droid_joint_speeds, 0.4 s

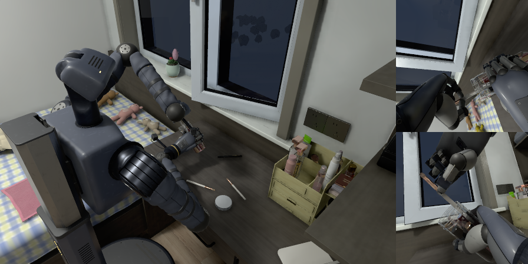R joints 26 14 -69 108 117 76 -58, 531 30 129, 86 38 -35, 51 -57 64, 36, tips 14 21 125, 20 81 127, 4 63 125, -13 79 122, -28 82 109. L joints 122 1 -119 110 76 -103 95, 480 79 220, 7 66 -74, -98 -8 -17, 0, tips 18 -36 106, 19 -54 107, 6 -45 62, -10 -43 56, -22 -42 51. Torso joints 605. Base. Camera -226 -704 880, 60 55 -57, 68 -74 0

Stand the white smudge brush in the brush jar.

[0.00, 0.00, 0.00, 0.00, 0.00, 0.00, 0.00, 0.79, 0.000, 0.000, 0.000, 0.000, 0.000, 0.000, 0.000, 0.000, 0.000, 0.000, 0.000, -0.001, 0.002, 0.007, -0.001, -0.21, -0.11, 0.03, -0.15, -0.11, -0.08, 0.03, 1.00, 0.000, 0.000, 0.000, 0.000, 0.000, 0.000, 0.000, 0.000, 0.000, 0.000, 0.000, 0.000, 0.000, 0.000, 0.000, 0.001, 0.000, 0.000, 0.000]
